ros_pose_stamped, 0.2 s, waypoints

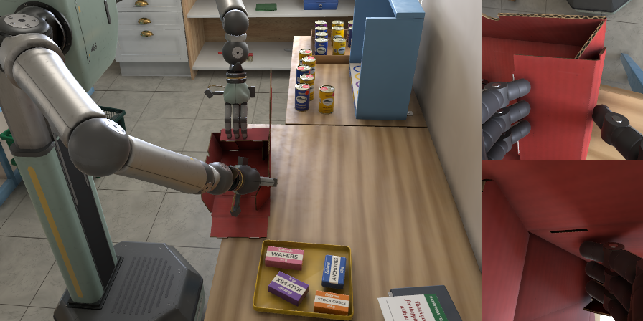R 536 -78 837, 38 73 -58, -92 34 -17, 50, tips 0 -37 145, 23 25 143, 0 30 147, -23 30 147. L 451 95 890, 2 -32 -95, -4 95 -32, 59, tips 0 38 144, 23 -39 145, 0 -39 145, -23 -39 145. Base. Camera 646 -1095 1642, -13 80 -58, 99 12 -5
right_pose: {position: {x: 0.5356, y: -0.0777, z: 0.8369}, orientation: {x: -0.539, y: 0.705, z: 0.197, w: 0.416}}
right_gripper: {position: 0.0496}
right_thumb: {thumb_x: 0.0000, thumb_y: -0.0374, thumb_z: 0.1451}
right_index: {index_x: 0.0230, index_y: 0.0246, index_z: 0.1430}
right_middle: {middle_x: 0.0000, middle_y: 0.0299, middle_z: 0.1471}
right_ring: {ring_x: -0.0230, ring_y: 0.0299, ring_z: 0.1471}
left_pose: {position: {x: 0.4506, y: 0.0946, z: 0.8901}, orientation: {x: -0.023, y: 0.987, z: -0.161, w: 0.007}}
left_gripper: {position: 0.0592}
left_thumb: {thumb_x: 0.0000, thumb_y: 0.0377, thumb_z: 0.1444}
left_index: {index_x: 0.0230, index_y: -0.0388, index_z: 0.1448}
left_middle: {middle_x: 0.0000, middle_y: -0.0392, middle_z: 0.1451}
left_ring: {ring_x: -0.0230, ring_y: -0.0390, ring_z: 0.1451}
base: {forward: 0.0000, left: 0.0000, turn_left: 0.000}

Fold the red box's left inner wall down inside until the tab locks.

right_pose: {position: {x: 0.5348, y: -0.0816, z: 0.8205}, orientation: {x: -0.538, y: 0.708, z: 0.191, w: 0.415}}
right_gripper: {position: 0.0469}
right_thumb: {thumb_x: 0.0000, thumb_y: -0.0343, thumb_z: 0.1448}
right_index: {index_x: 0.0230, index_y: 0.0298, index_z: 0.1462}
right_middle: {middle_x: 0.0000, middle_y: 0.0298, middle_z: 0.1471}
right_ring: {ring_x: -0.0230, ring_y: 0.0298, ring_z: 0.1471}
left_pose: {position: {x: 0.4495, y: 0.0952, z: 0.8681}, orientation: {x: -0.028, y: 0.994, z: -0.110, w: 0.003}}
left_gripper: {position: 0.0441}
left_thumb: {thumb_x: 0.0000, thumb_y: 0.0331, thumb_z: 0.1439}
left_index: {index_x: 0.0230, index_y: -0.0344, index_z: 0.1459}
left_middle: {middle_x: 0.0000, middle_y: -0.0347, middle_z: 0.1462}
left_ring: {ring_x: -0.0230, ring_y: -0.0345, ring_z: 0.1463}
base: {forward: 0.0000, left: -0.0001, turn_left: 0.000}
